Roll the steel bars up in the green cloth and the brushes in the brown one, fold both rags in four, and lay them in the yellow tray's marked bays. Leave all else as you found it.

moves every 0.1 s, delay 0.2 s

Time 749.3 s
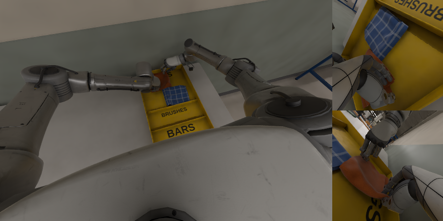C565 R497657406457589515412462472000t517542633i526559635m506558634r489547560e583593338 L471658367451585520415458469027t515471634i526427635m507427635r489456571e403573308

Rt501514495 L498501499
Rt501514495
Rt501514495
Rt501514495
Rt501514495 L498501499
Rt501514495
Rt501514495 L496501500
Rt501514495 L495501501
Rt501514495 L494501502
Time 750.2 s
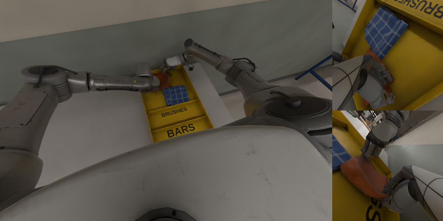C565 R497657406457589515412462472000t517542633i526559635m506558634r489547560e583593338 L470658368451585521415458469027t515471634i526428635m507427635r489456571e403573308

Rt501514495 L494501502
Rt501514495 L494500501
Rt501514495 L494500501
Rt501514495 L495501502
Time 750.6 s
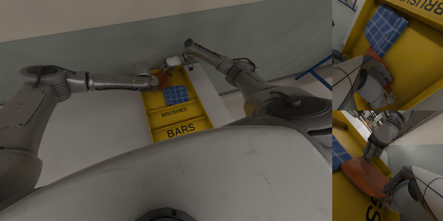C565 R497657406457589515412462472000t517542633i526559635m506558634r489547560e583593338 L468658369451585520415458469027t515471634i526428635m507427635r489456571e402573307

Rt501514495 L495501502
Rt501514495 L495500502
Rt501514495 L494499502
Rt501514495 L495499502
